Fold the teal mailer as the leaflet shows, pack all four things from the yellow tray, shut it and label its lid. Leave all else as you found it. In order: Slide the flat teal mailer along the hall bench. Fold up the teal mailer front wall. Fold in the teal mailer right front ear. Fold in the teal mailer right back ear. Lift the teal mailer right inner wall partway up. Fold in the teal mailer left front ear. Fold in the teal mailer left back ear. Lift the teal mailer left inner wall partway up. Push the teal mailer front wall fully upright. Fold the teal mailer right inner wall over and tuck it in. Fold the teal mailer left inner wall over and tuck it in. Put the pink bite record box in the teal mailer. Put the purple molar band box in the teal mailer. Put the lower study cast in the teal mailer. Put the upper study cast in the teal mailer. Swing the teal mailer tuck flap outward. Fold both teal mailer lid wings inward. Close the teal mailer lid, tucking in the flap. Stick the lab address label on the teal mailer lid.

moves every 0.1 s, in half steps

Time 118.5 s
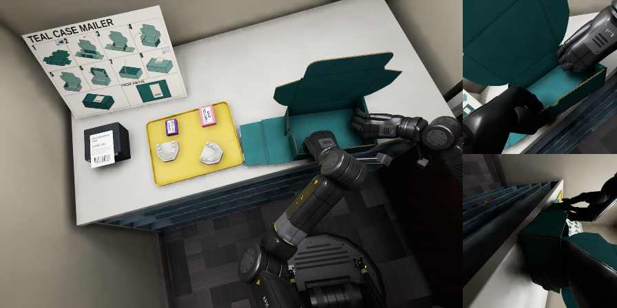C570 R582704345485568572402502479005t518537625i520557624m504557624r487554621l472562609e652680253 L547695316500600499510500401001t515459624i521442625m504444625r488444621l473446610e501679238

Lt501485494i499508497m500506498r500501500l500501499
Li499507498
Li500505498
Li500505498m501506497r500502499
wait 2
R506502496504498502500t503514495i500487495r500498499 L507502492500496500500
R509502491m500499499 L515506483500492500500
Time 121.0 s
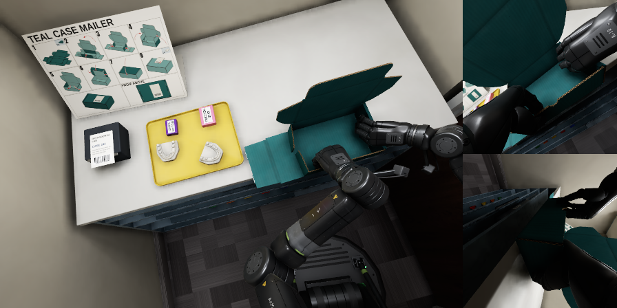C570 R584704340478563574404498473005t517536625i520555624m504557623r487556621l472562609e657681249 L554697307500600500524500403000t515458624i521445624m504445625r488445621l473447609e504681236

R502528496
R502528496504498500500
hold
R500528496
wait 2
R500528496 L498500502500498500500t501493498i500502500m500503499r500500501
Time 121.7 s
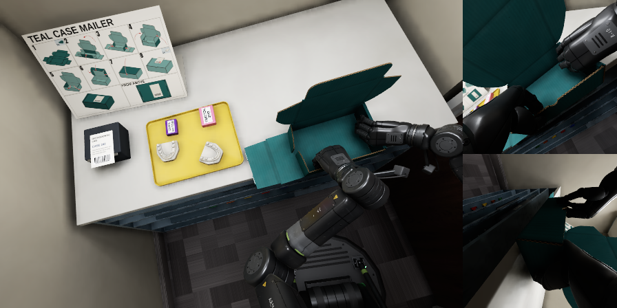C570 R584704340479565573404498474005t515537625i520557625m504558624r488557622l472562609e657681249 L554697306500600500524500403000t515458624i521445624m504445625r488445621l473447609e505681236

Lt501500500i500501500m500501500r500501500
Lt500501500i500499500m500499500r500499500l500499500
Lt500499500i500500499m500500499r500500499l500499500
Lt499499500i500499500m500499500r500499500
L500500504t500498499
L498500504500498500500t499505499i500494500m500494500r500494500l500494500
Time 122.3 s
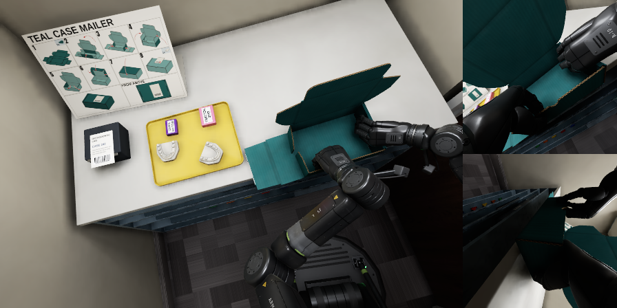C570 R584704340479565573404499474005t514537625i520557625m504558624r488557622l472562609e657681249 L554697306500600500525500403003t515461624i521443624m504444625r488444621l473446609e505681236

Lt499504499i500497500m500498500r500497500
Lt499510499i500492501m500493500r500493500l500491500
R502528498 L500496502t500506500i500495501m500497500r500496501
L500476502t500509501i500490501m500492500r500491501l500491500
L500454504t500503501i500495500m500496500r500496500l500495500
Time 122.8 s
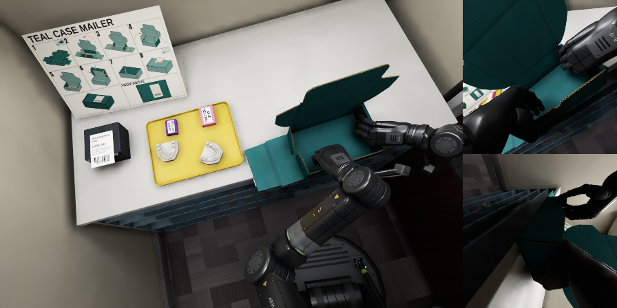C570 R584704340479565573404498473005t514538625i520557625m504558624r488558622l472562609e657681249 L553694306500600500526500403024t515472624i521432625m504435625r487434622l473433609e505681237

L500444504t500507500i500491500m500492500r500492500l500491500
L500448500500504500500t500502500i500498500m500498500r500498500l500497500e492478531
L491466491504516502500t500507500i500494500m500493500r500493500l500493500e467482512
L483486483508528506500t500503500i500498500m500497500r500497500l500497500e445490485
L479500477512534505500t500506500i500496500m500494500r500494500l499494500e438498466
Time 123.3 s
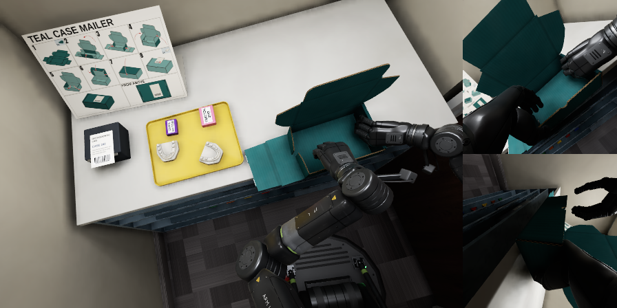C570 R584704340479565573404498473005t514538625i520557625m504558624r488558622l472562609e657681249 L552685305498600503516504401037t514478624i521425625m504427625r487427621l473425609e500677240

L477502479512536505500t501503500i500499500m500498500r500498500l499498500
L475504480512538505500t501504500i500499500m500497500r500497500l500497500
L475504482512540505500i500499500m500498500r500498500l500498500
L475504482512538505500t500502500m500498500r500498500l500498500
L475502483512538505500t500502500i500499500m500498500r500498500l500498500
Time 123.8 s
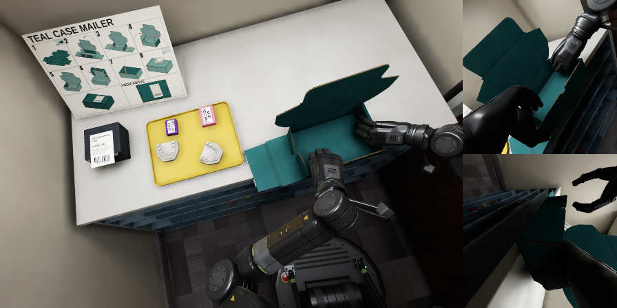C570 R584704340479565573404498473005t514538625i520557625m504558624r488558622l472562609e657681249 L545686299497599517480516403045t515483624i521423625m504423625r487423622l472421609e483675229

L477502483514538505500i500499500
L477504483514538505500i500499500
L477504485512536505500r500499500
L475502487512538505500t500501500i500499500m500499500l500499500
L475502487512538505500
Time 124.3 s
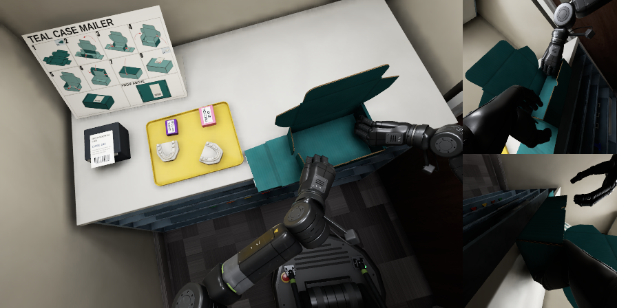C570 R584704340479564573404498473005t514538625i520557625m504558624r488558622l472562609e657681249 L539686295500596530448525418047t515484624i521422625m504422625r487421621l473419609e466666218

L475504487512538505500i500499500r500499500
L477502489512538505500
L479502489512538505500t500501500l500499500
L479502489512538505500
L479502491512538505500
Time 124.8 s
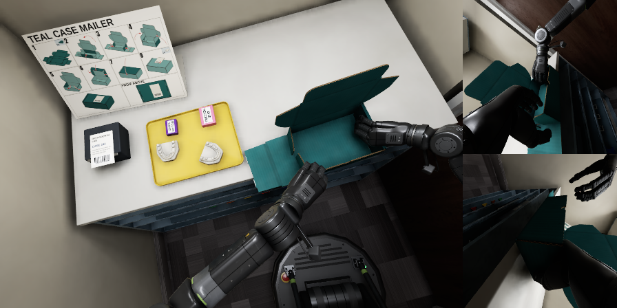C570 R584704340479564573404499473005t514538625i520557625m504558624r488558622l472562609e657681249 L533687291506592539423530443049t515485624i521422625m504421625r487421621l473418609e453651210

L479502491512538505500
L481502491512538505500i500499500m500499500
L482500493512538505500
L482498495512536505500
L488500499508522504500
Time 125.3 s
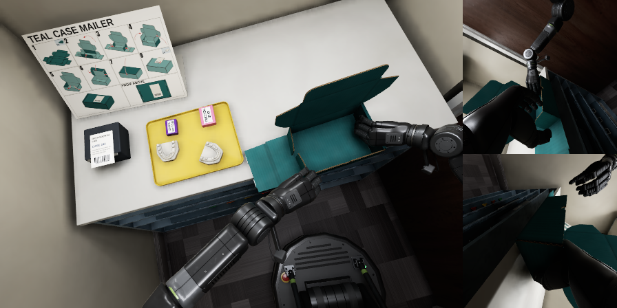C570 R584704340479564573404499473005t514538625i520557625m504558624r488558622l472562609e657681249 L528687289516587546409531473050t515485624i521421625m504420625r487421621l473418609e446636209

L498500500
L504500502
hold
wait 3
L504500508
hold
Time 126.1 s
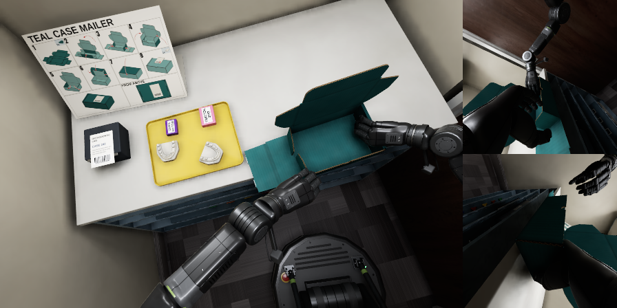C570 R584704340479564573404499473005t514538625i520557625m504558624r488558622l472562609e657681249 L528687289517587546408531475050t515485624i521421625m504420625r487421621l473418609e445635209

hold
hold
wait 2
Le505520490
Le511538481
Le515546479
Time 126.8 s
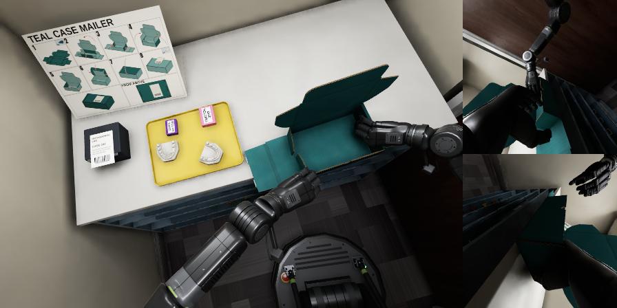C570 R584704340479565573404499473005t514538625i520557625m504558624r488558622l472562609e657681249 L528687289517587546408531475050t515485624i521421625m504420625r487421621l473418609e446639207

Le517546479
Le519548479
Le525554478
Le529558478
L502500504e535562478
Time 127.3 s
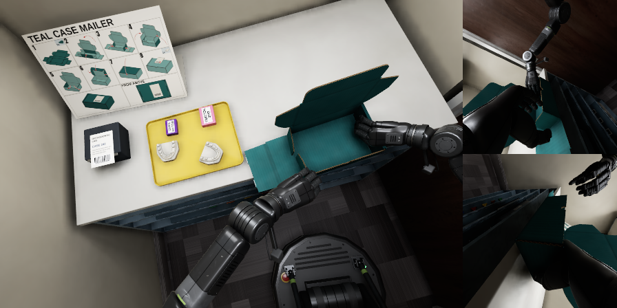C570 R584704340479565573404499473005t514538625i520557625m504558624r488558622l472562609e657681249 L528687289517587546408531475050t515485624i521421625m504420625r487421621l473418609e452651202

Le541566479
Le549570479
Le557570482
Le565570484
Le571570490
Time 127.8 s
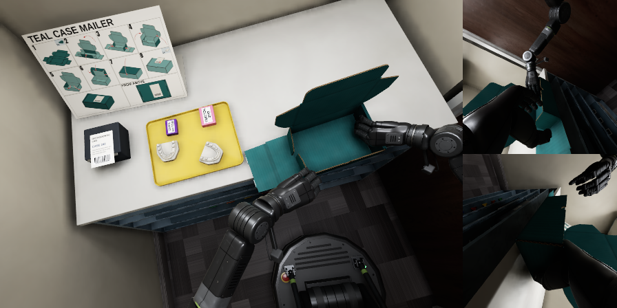C570 R584704340479564573404499473005t514538625i520557625m504558624r488558622l472562609e657681249 L528687289517587546408531475050t515485624i521421625m504420625r487421621l473418609e465669197

Le578568493
Le584564499
Le590560502
Le576546505
hold
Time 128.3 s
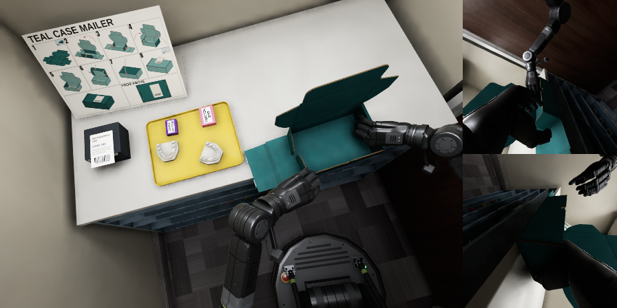C570 R584704340479564573404498473005t514538625i520557625m504558624r488558622l472562609e657681249 L528687289517587546408531475050t515485624i521421625m504420625r487421621l473418609e485684196

hold
L498502502502500500500t500501500r500499500
L490514493512492497500i500499500m500499500l500499500
L479530481522482493500t500502500i500498500m500498500r500498500l500498500
R504528498 L472540476527476490500r500498500e559508386
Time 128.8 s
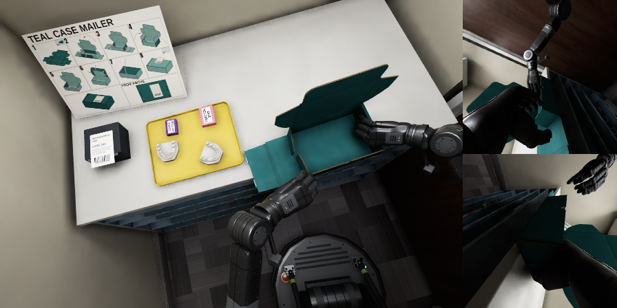C570 R584704340479565573404498473005t514538625i520557625m504558624r488558622l472562609e657681249 L526689288516583554410535473052t515486624i521420625m504420625r487420621l473417609e489685188

L468546476529474490500t500503500i500498500m500498500r500497500l500498500
L468554476529472490500i500498500l500498500
L467566478525472490500t500502500i500498500m500498500r500498500l500498500
L465582480515474489500t500502500i500498500m500498500r500498500l500498500
L465598484505478490500t500502500i500498500m500498500r500498500l500498500
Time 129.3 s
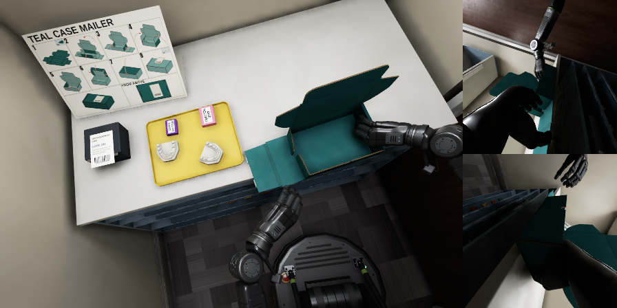C570 R584704340479564574404498473005t514538625i520557625m504558624r488558622l472562609e657681249 L517704282509567573422551462058t515489624i521417625m504417625r487416621l473414609e506684165

L469608490499484490500t500502500i500498500m500498500r500498500e527502488
L478612497496488494500l500499500e500502504
L485606513494494498500t500501500e496512526
L489596525496498500500e497516542
L497560522e496514532
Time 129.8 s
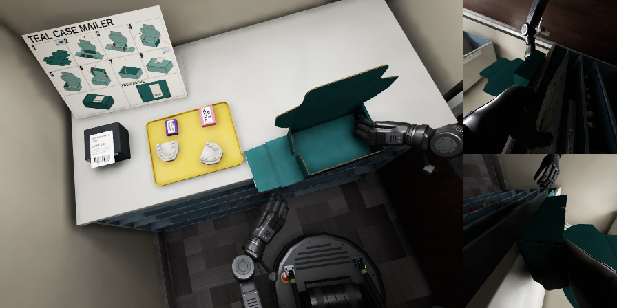C570 R584704340479564573404498473005t514538625i520557625m504558624r488558622l472562609e657681249 L511731282506568573429554455061t515491624i521415625m504415625r487414621l473412609e509687168

L499524510
hold
hold
hold
hold
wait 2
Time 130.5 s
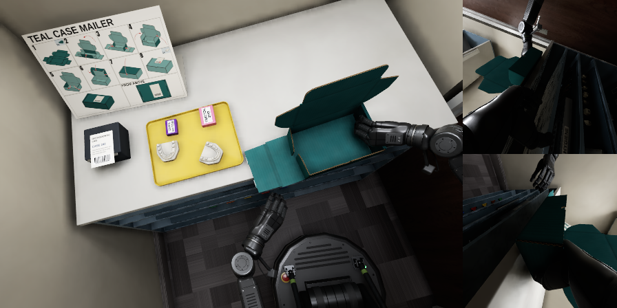C570 R584704340479564573404498473005t514538625i520557625m504558624r488558622l472562609e657681249 L511734283505569573429554455061t515491624i521415625m504415625r487414621l473412609e508687170

hold
L497500518500498500500
L494500532500494500500
L495500542500492500500
L494496538498494500500
L496470526498496500500
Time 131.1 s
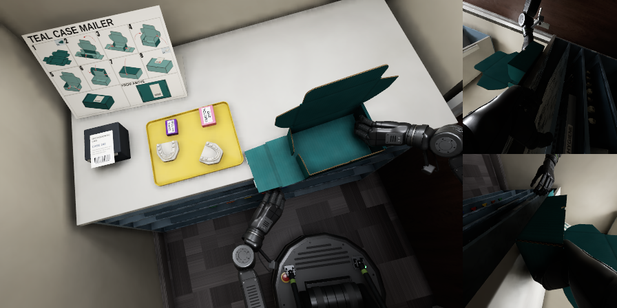C570 R584704340479564573404498473005t514538625i520557625m504558624r488558622l472562609e657681249 L510733290503569573431554452061t515491624i521415625m504415625r487414621l473412609e508689175

L497444514
L500430508
L501426510
L499428514
L499428520
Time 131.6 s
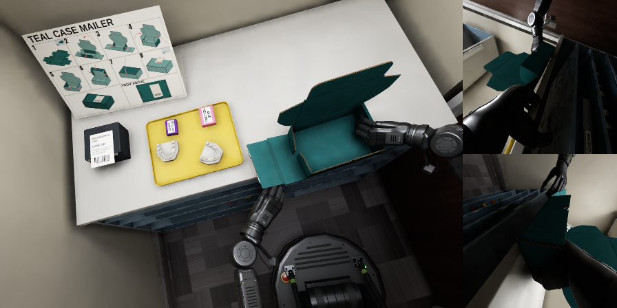C570 R584704340479564573404498473005t514538625i520557625m504558624r488558622l472562609e657681249 L509719292502569572431553451061t515491624i521415625m504415625r487414621l473412609e501686172

L508428526502502502500
L516428527504506504500
L520428525
L519430523502504504500
L530444524506508508500m500499500
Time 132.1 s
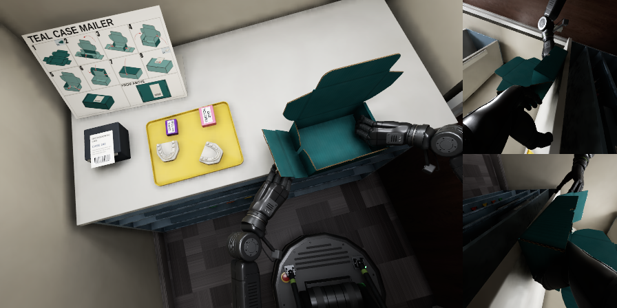C570 R585705340478564573404498473005t514538625i520558625m504558624r488556622l472562609e657681249 L513699298502568574428553454061t515491624i521415625m504415625r487414621l473412609e494685177

L540462530511516511500
L548480533513522515500
L542490529513522517500
L500502506502506504500
L455512479489486489500m500498500
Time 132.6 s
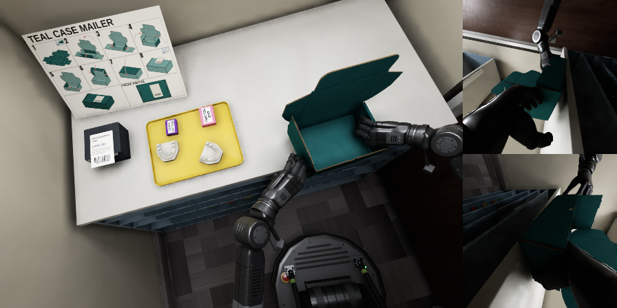C570 R584705340478564573404498473005t514538625i520558625m504558624r488556622l472562609e657681249 L521693303506561579418548469061t515491624i521415625m504415625r487414621l473412609e491686184

L432520462483474479500e509490445
L436522462483472479500e519494447
L452528467485470479500
L466532470487466479500
L480538473491466479500m500501500
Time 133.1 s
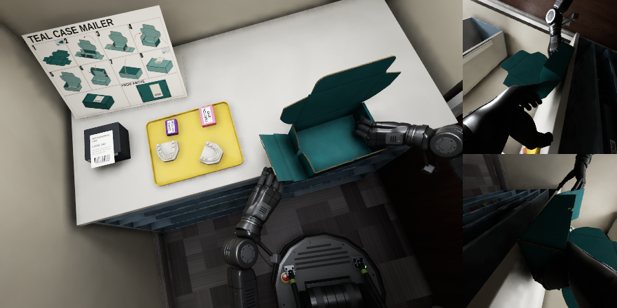C570 R584705340478564574404499473005t514538625i520558625m504558624r488557622l472562609e657681249 L506700294500571570439556444062t515491624i521415625m504414625r487414621l473412609e496684172

L488544475493466478500
L497552476495466478500
L503550480495466480500e556498467
L503534488497478488500
hold
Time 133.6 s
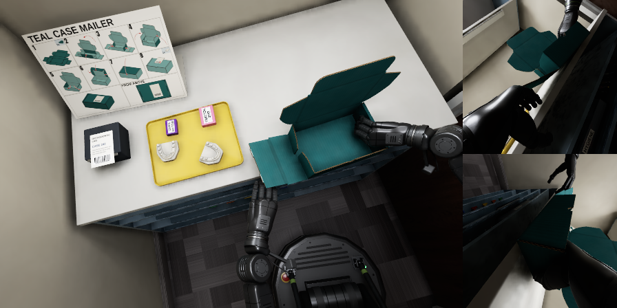C570 R584705340479564574404499473005t514538625i520558625m504558624r488557622l472562609e657681249 L505711288494575566466561428062t515491624i521415625m504415625r487414621l473412609e509684163

L500502502500498500500
hold
hold
R502514498504494502500t501509497i500496499m500499500r500499500
R502502500504490502500t501500500i500499500m500499500r500499500
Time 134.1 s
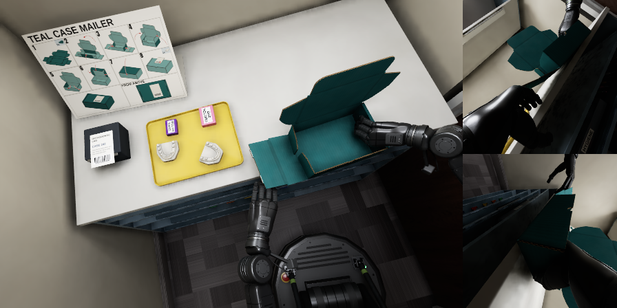C570 R584705340478564573404499472005t514538625i520558625m504558624r488557622l472562609e657681249 L505711287493575566467561428062t515491624i521415625m504415625r487414621l473412609e510685163

R502492502502490500500t500499500i500501500m500501500r500501500l500501500
R500484502502490500500t500501500
R498480502500492500500t500501500l500501500
R498482502498494500500t500502499
R498488502496496498500t500495499i500506500m500506500r500505499l500506500
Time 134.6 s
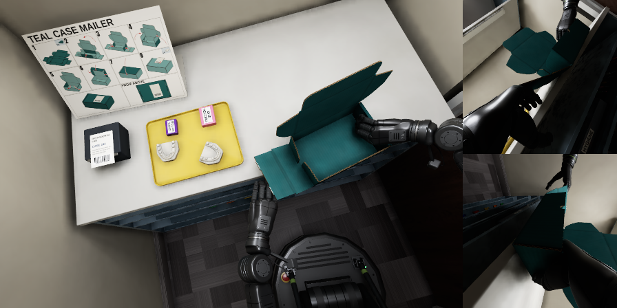C570 R584702340473565571406499465009t514535625i520559625m504559624r488559622l472563609e658679252 L505711288493575566467561428062t515491624i521415625m504415625r487414621l473412609e510684163

R496494500494498498500t500497499i500502500m500503501r500503499l500502500
R496498500490500497500t500491499i500506500m500508501r500508499l500507500
R496500500484500495500t501496500i500502500m500504501r500503500l500503500
R496498502480500493500t501493500i500508500m500509500r500507500l500508500
R496496502477500491500t501498500i500503500m500504500r500502501l500503500
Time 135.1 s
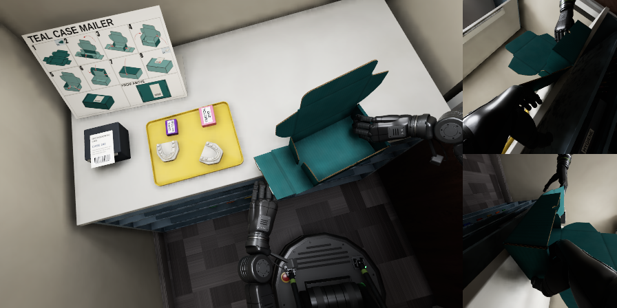C570 R583701340475573563407499464025t515527624i521566625m504568625r488567621l472571609e657676257 L505711288493575566467561428062t515491624i521415625m504415625r487414621l473412609e510684163

R496498500477500491500t500493500i500508500m500508500r500507500l500507500
R494498500477500491500t500497500i500502500m500502500r500502500l500502500
R494500500477500491500t500493500i500507500m500507500r500507500l500506500
R494498500479500491500t500497500i500502500m500502500r500503500l500502500
R494498500482500493500t500493500i500507500m500507500r500508500l500506500
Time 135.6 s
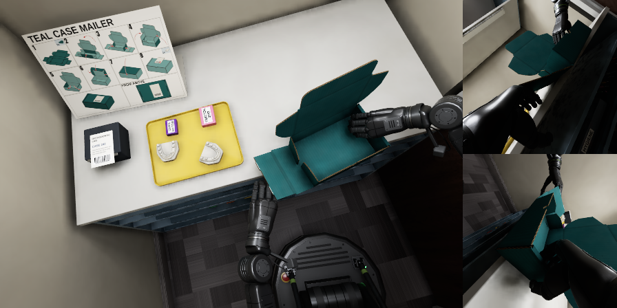C570 R582702339481586548407499464041t515520624i521574625m504577625r488575622l473578609e653672265 L505711288493575566467561428062t515491624i521415625m504415625r487414621l473412609e510684163

R494498500484500493500t500497500i500502500m500501500r500503500l500501500
R494500498486500495500t500493500i500507500m500506500r500507500l500504500
R492502498486500495500t500498500i500502500m500501500r500502500l500501500
R494504498486500495500t500493500i500507500m500506500r500507500l500507500
R492502500486500495500t500498500i500502500m500501500r500502500l500503500
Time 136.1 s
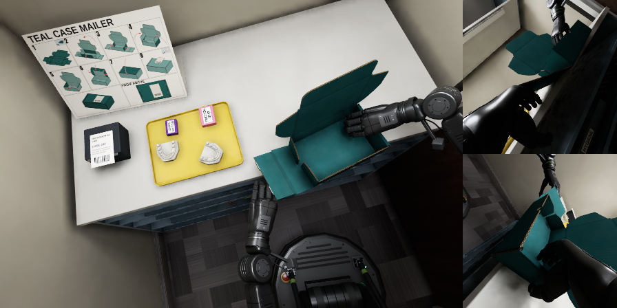C570 R580702339485592536406499465053t515513624i521581626m504582625r488582622l473583609e649669270 L505711288493575566467561428062t515491624i521415625m504415625r487414621l473412609e510684163

R492504498486500495500t500493500i500507500m500506500r500506500l500507500
R492504498486500495500t500498500i500502500m500501500r500502500l500501500
R494506498488500495500t500493500i500507500m500506500r500507500l500505499
R494506498488500495500t501497500i500502500m500502500r500502500l500501500
R494514498490500495500t501493500i500506500m500506500r500506500l499507498
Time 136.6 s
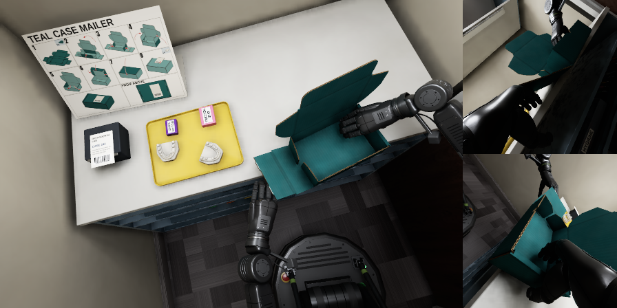C570 R578704338490596524407499465068t515506624i521588626m504588625r488589622l473590609e644666273 L505711288493575566467561428062t515491624i521415625m504415625r487414621l473412609e510684163

R496522500494500496500
R500526498l500503499
R502524494t500499500
R504522492
R502522494498500500500
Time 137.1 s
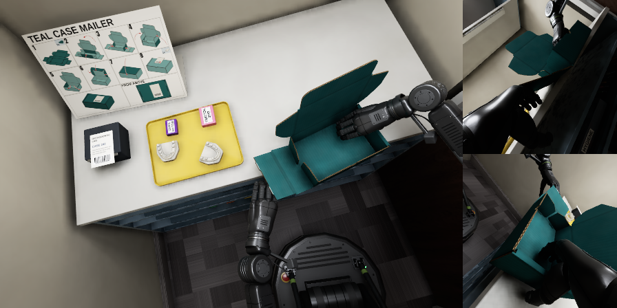C570 R578707337491597522406499465077t514500624i520592626m504592625r488593622l472594607e643665274 L505711288493575566467561428062t515491624i521415625m504415625r487414621l473412609e510684163

R502522496i502501500
hold
Ri503501500
Rt501502500 L508484507500504506500t500499500i500501500m500501500r500501500l500502500e500502504
L525458515503508516500e498504508
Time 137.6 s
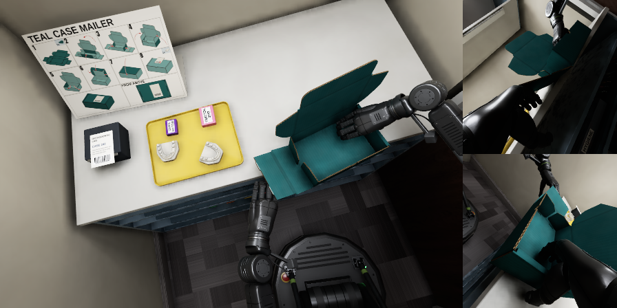C570 R578707337490597521406498465077t514500624i520592625m504592625r488593622l472594607e642665274 L505711288493575566467561428062t515491624i521415625m504415625r487414621l473412609e510684163

Ri503500500 L535440522503516524500t500498500i500502500r500502500l500502500e489506519
Rt502502501i504501500 L534440526499524524500t501492500i500504500m500502500r500502500e474508532
L526450530497530520500t501487499i500507500m500503499r500502500l500501500
L520460531493534518500t501484498i500509499m500505499
Ri503499500 L514468529491534517500t499504500i500499500m500501500r500501500l500501500
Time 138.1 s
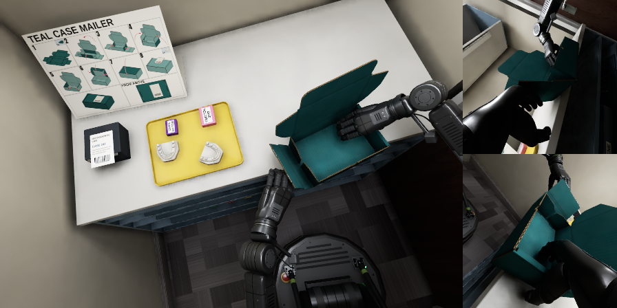C570 R578707338490597521406498465077t515501625i521593625m504592625r488593622l472594607e643665274 L513698294493573568441552438043t516479623i521423625m504419625r487417621l473415609e501686172

L512470529491536515500t499509501r500501500
L514472531491536515500i500496501m500499501r500501500l499501500
L516470533491536515500t500503500r500501500
L526462538489532513500i500501500m500501500r500502500l500502500
Ri501498501 L537452542487526513500t500499500l500501500e468490604
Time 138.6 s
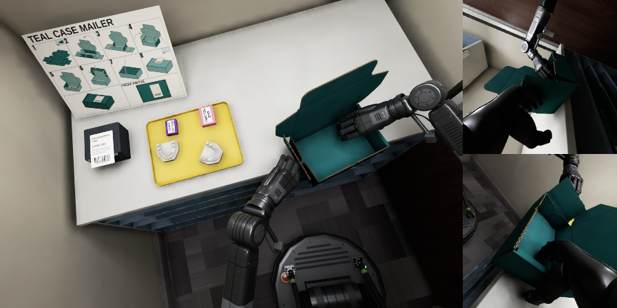C570 R578707337490597521406498465077t515501625i522593625m504592625r488593622l472594607e643665274 L517690302503578562419538456052t515487624i521420626m504420625r487419621l472417609e482682191

L547450545485518515500t500497500i500501500m500501500r500502500l500502500e491496611
L555458545485508517500t501492500i500503500m500502500
L559474542487500517500t501488499i500506500m500503500r500502500
Rt500502500i500498500 L558494539491498515500t500501500i500501500m500499500r500501500l500501500
L550516533495500510500t499504500m500498500r500501500
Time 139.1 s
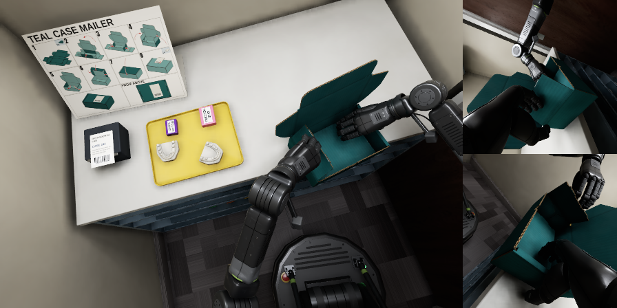C570 R578707337490597521407498464076t515501625i522593625m504592625r488593622l472594607e643665274 L530682312495585553412521458037t516478624i521428625m504424625r487421622l472419609e485681216

L540534528496500508500
Ri500498501 L527550522494500504500i500492501r500501500l500501500
L515558515490502503500i500492501
L503556510486502501500t500498500i500499500r500503500l500503500
L496548506482502501500t501493500i500506500m500502500e509500509
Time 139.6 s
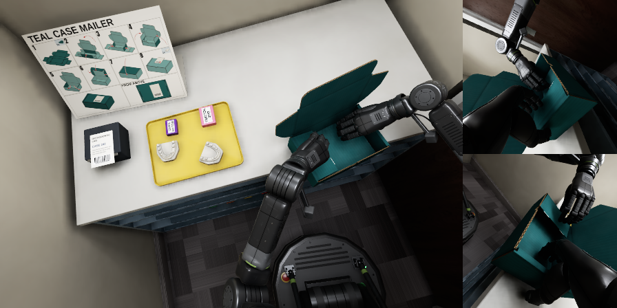C570 R578707337490597521407498464076t515502624i521593626m504592625r488593622l472594607e643665274 L536694316492588547410514458047t515483624i521422625m504422625r487422622l473420609e490683220

Rt501501500i501497500 L494542504480502501500t501484497i500512498m500504499r500504500l500504500
L496538504476502503500t501488498i500509499r500505500l500505500
L498538504470502504500t501493499m500503500r500506500l500506500
L502534508464502502500t501494499r500505500l500505500
L502528508468502500500t501492499i500504500m500502500r500504500
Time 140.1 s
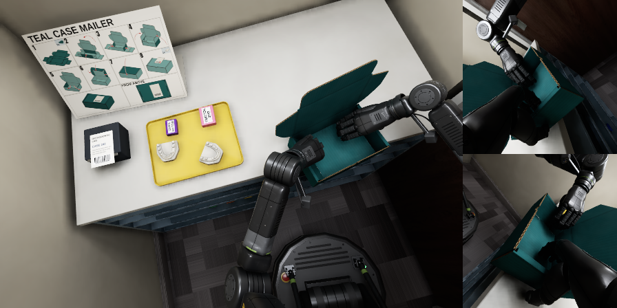C570 R578707337490597521407498464076t515501624i521592625m504592625r488593622l472594607e642665274 L535703316491596526409503458033t515476623i520430624m504426625r488430622l473428609e492680228

Rt502502501i500498501 Lt502490499i500505500m500503500l500503500
Lt502489498r500502500
Li500504500m500503500r500502500l500502500
Lt501493499i500502500m500501500
Lt501496500i501500500m500499500l500501500
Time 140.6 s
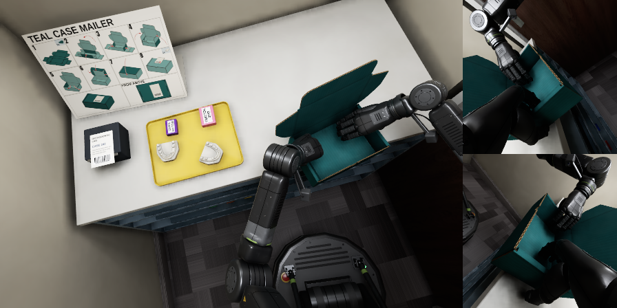C570 R578707337490597520407498464076t515501624i521592626m504592625r488593622l472594607e643665274 L535705316491598518409500458029t515475624i520433625m504430625r488434622l473431609e492679231

Ri500498500 Lm500499500
Lt501492499i500501500
L500500500500498500500t502480494i500508498m500504499
Ri500497500 L498498500t503478494i499509498
L498498498t503477493i500511497m500506499r500502500l500503500
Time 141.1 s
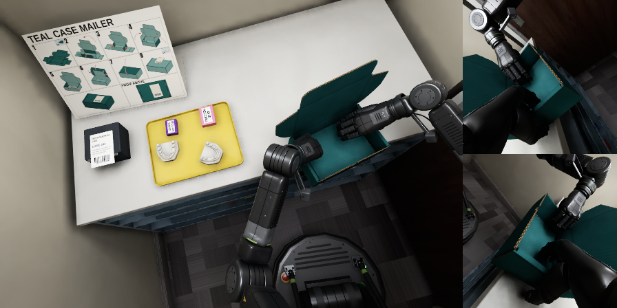C570 R578707337490597520407498464076t515501625i521593625m504592625r488593622l472594607e642665274 L535705316490598518410499457025t515473623i521433625m504432624r488434622l473432609e492679231

L498494498t503478493i499512497r500503500
L498494498t503477493i500514496m500504499r500503500l500503500
Rt501502500 L498492498t503477492i499515496m500504499
L496492498t503476492i499516496m500505499r500504499l500502500
L494490498t503474491i499517495m500506499l500502500
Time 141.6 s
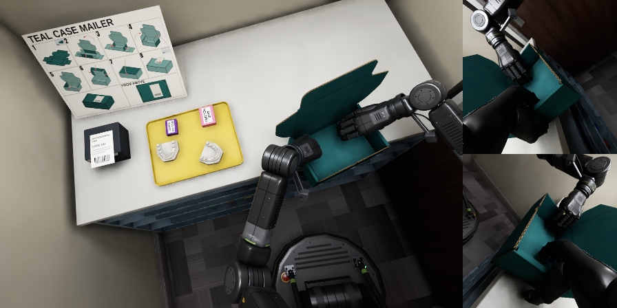C570 R578707337490597520407498464076t516502624i521593625m504592625r488593622l472594607e643665274 L534704316491598518410500457021t515470623i520434625m504434624r487436622l473435609e491679230

Rt500501500i500496500 L494490498500498500500t503475491l500502500
L492492498t504473490i500519494m500507498r501505498
Ri500496501 L496494498t504473489i500520493m501508497l500502500
L498494498t504473488i499519493m501508497r500505499l500503500
Ri500495501 Lt504474489i499518494m500507498
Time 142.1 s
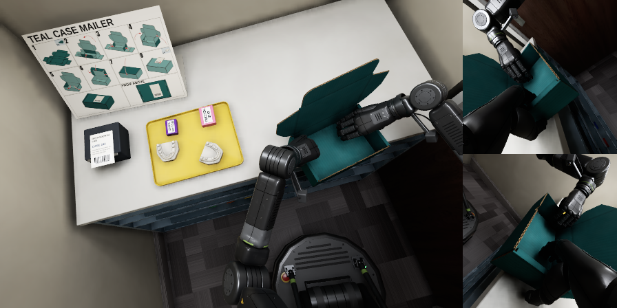C570 R578707337489597520407497464076t515501624i521593625m504592625r488593622l472594607e643665274 L532704315490598518410499456006t515462622i521443624m505441623r488440620l473439609e491679230

Lt504474488r500501500l500502500
Ri500496501 Lt504473487i499516494m500505499r500502500l500502500
L506494500508500504500t504475489i499515494l500503500
L506496498521500509500t503480491i499513495m500504499
Rt501502501 L506496498531500514500t503483493i500510496m500502499
